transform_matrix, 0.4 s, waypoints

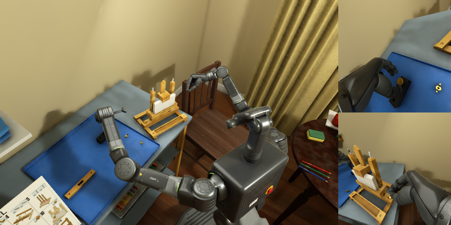R 634 -177 197, -9 67 -74, 96 27 13, 0, tips 14 40 123, 24 49 125, 6 49 125, -10 41 60, -21 40 54. L 722 329 88, 0 0 -100, -99 16 0, 36, tips 15 -21 124, 24 -72 125, 6 -72 125, -10 -40 66, -21 -39 60. Base. Camera -172 621 1137, 54 -44 -72, -58 -81 7
right matrix: -0.282 0.955 -0.087 0.634 0.691 0.266 0.672 -0.177 0.665 0.129 -0.735 0.197; gripper: 0.000; thumb: 0.014 0.040 0.123; index: 0.024 0.049 0.125; middle: 0.006 0.049 0.125; ring: -0.010 0.041 0.060; little: -0.021 0.040 0.054
left matrix: -0.156 -0.988 -0.001 0.722 -0.988 0.156 -0.002 0.329 0.002 0.001 -1.000 0.088; gripper: 0.036; thumb: 0.015 -0.021 0.124; index: 0.024 -0.072 0.125; middle: 0.006 -0.072 0.125; ring: -0.010 -0.040 0.066; little: -0.021 -0.039 0.060
base: 0.000 0.000 0.000

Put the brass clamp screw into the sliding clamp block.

right matrix: -0.283 0.955 -0.087 0.634 0.690 0.265 0.673 -0.177 0.666 0.130 -0.734 0.197; thumb: 0.013 0.042 0.123; middle: 0.006 0.048 0.125; ring: -0.011 0.041 0.060; little: -0.020 0.039 0.055
left matrix: -0.165 -0.986 -0.003 0.722 -0.986 0.165 -0.002 0.331 0.003 0.002 -1.000 0.059; index: 0.023 -0.072 0.125
